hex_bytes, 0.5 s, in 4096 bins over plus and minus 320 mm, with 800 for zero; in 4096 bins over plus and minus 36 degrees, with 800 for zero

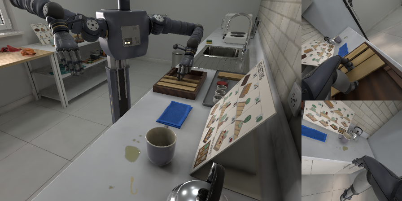R -298 240 706, 0 100 0, 58 0 -82, 96, tips 15 -12 123, 21 106 124, 4 106 125, -13 107 122, -28 104 102. L 185 411 1035, -8 98 -15, 40 17 90, 37, tips 15 -22 124, 24 -73 125, 7 -73 125, -10 -43 56, -22 -42 51. Base. Camera 1364, 0 48 88, 100 0 0

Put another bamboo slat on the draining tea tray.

80080080080080080000080080080080080080080080080080080080080080080080A82480A800800800C628028128038007F98017FE7F8803800800800800800800800800800
